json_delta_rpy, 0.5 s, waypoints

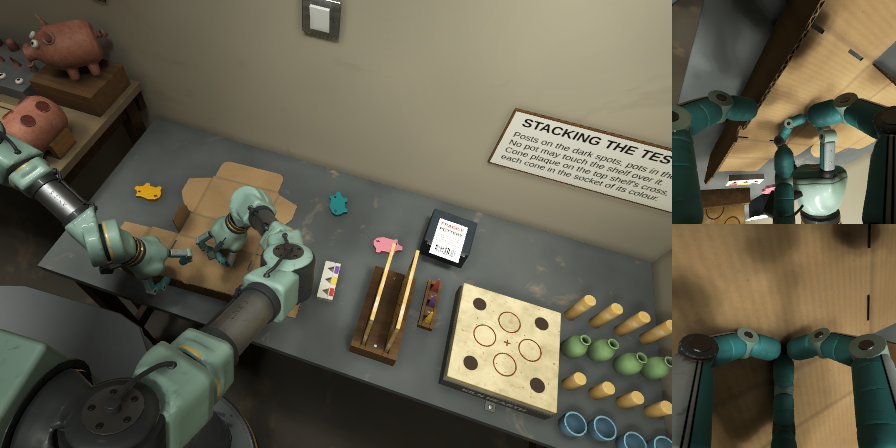R 513 -29 7, -18 46 -87, 65 72 25, 7, tips 0 -12 132, 10 6 133, -10 5 133. L 414 18 86, 34 -16 -93, 49 87 3, 47, tips 0 30 133, 30 -15 137, -26 -15 133. Base. Camera 34 -431 1034, 54 10 -84, 26 -96 6

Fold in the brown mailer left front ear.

{"right": {"position": {"x": -3.3, "y": 0.3, "z": -14.3}, "rotation": {"roll": 0.2, "pitch": 0.3, "yaw": 0.5}, "grip": 0.15, "thumb": {"thumb_x": 0.0, "thumb_y": -7.1, "thumb_z": 5.9}, "index": {"index_x": -0.3, "index_y": 0.4, "index_z": -0.5}, "middle": {"middle_x": -11.1, "middle_y": 6.9, "middle_z": 8.8}}, "left": {"position": {"x": -39.8, "y": 36.8, "z": 18.1}, "rotation": {"roll": -10.1, "pitch": 14.8, "yaw": -3.2}, "grip": 0.31, "thumb": {"thumb_x": 0.0, "thumb_y": 0.2, "thumb_z": -0.1}, "index": {"index_x": -3.0, "index_y": 0.0, "index_z": -3.0}, "middle": {"middle_x": -0.2, "middle_y": -0.5, "middle_z": -0.1}}, "base": {"forward": -0.2, "left": 0.1, "turn_left": 0.0}}
